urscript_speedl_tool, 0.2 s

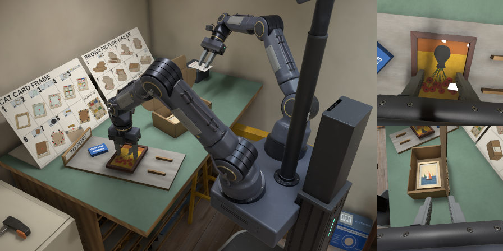R 70 724 1504, -48 71 -51, -73 0 69, 30. L -239 877 1037, 0 100 0, 96 0 -29, 59. Base. Camera 1803, 0 58 81, 100 0 0

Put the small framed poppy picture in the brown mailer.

speedl(in_tool([0.000, -0.002, -0.001, 0.00, 0.00, 0.00]), a=5) # right
rq_move(184) # right
speedl(in_tool([-0.002, 0.004, 0.012, -0.01, -0.02, 0.00]), a=5) # left
rq_move(90) # left
set_base([0.000, 0.000, 0.00])
